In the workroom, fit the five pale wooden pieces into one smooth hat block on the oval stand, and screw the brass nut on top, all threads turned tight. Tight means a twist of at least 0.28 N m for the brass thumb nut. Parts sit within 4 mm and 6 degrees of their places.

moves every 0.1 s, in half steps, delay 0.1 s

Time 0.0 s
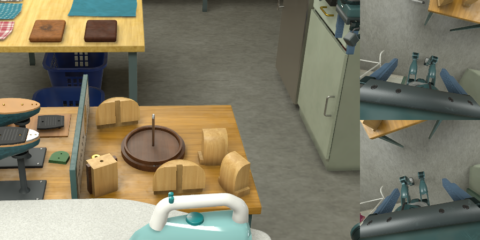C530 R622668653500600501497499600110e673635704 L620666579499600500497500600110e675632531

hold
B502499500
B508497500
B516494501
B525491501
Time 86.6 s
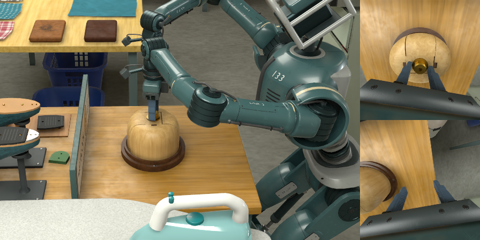C530 R481726700499600500493500600068e534663753 L484725644499600500504500600041e520680578

L500500500500394500500
L500500500502394500500e504484499
L500500500502394500500
L500500500500394500500
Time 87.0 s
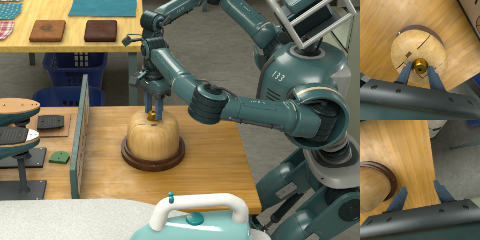C530 R481726700499600500493500600068e534663753 L484725644499600500432499573041e520678578

L500500500500394500500
L500500500500394500500
L500500500500394500500
L500500500500392500500
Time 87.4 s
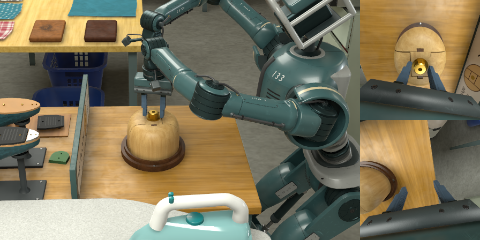C530 R481726700499600500493500600068e534663753 L484725644499600500400499505041e521675578

L500498500502402500500e506480501
L500500500502438500500
L500500500500476500500
hold
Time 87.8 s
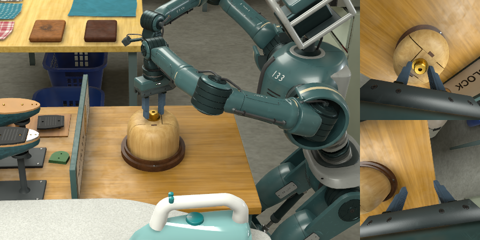C530 R481726700499600500493500600068e534663753 L484725644499600501418500443041e522672578

L500500500500500500460
hold
hold
hold
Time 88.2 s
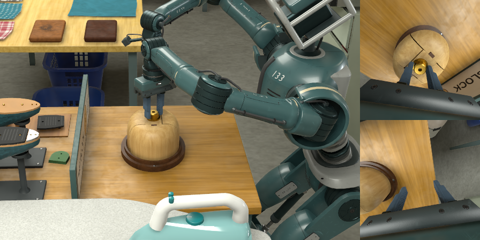C530 R481726700499600500493500600068e534663753 L484725644499600500419500441031e522672578

hold
hold
L500500500500546500500
L500500500500592500500
L500500500500608500500
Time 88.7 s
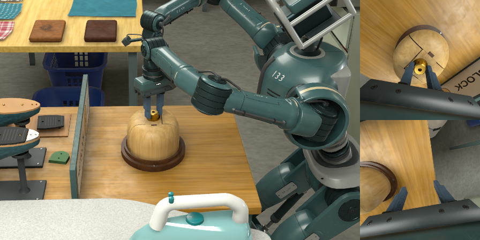C530 R481726700499600500493500600068e534663753 L484725644499600500412500452030e522673578

L500500500500610500500
L502500500500610500500
L502500500500612500500
L502500500500612500500
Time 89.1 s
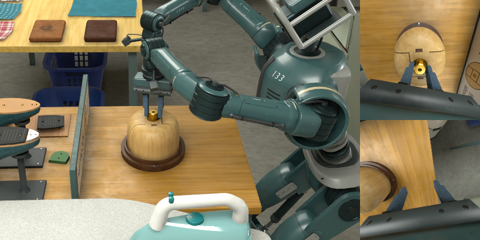C530 R481726700499600500493500600068e534663753 L484725644499600501404499529030e521676578

L502498500500606500500
L502498500500590500500e500502500
L502498500500568502500
L502498500500548502500
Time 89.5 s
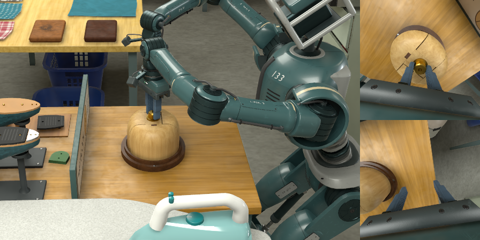C530 R481726700499600500493500600068e534663753 L484725644500600501450499587030e520679578

L502498500500536500500
L502498500500532500500
L502498500500532500500
L502498500500530500500
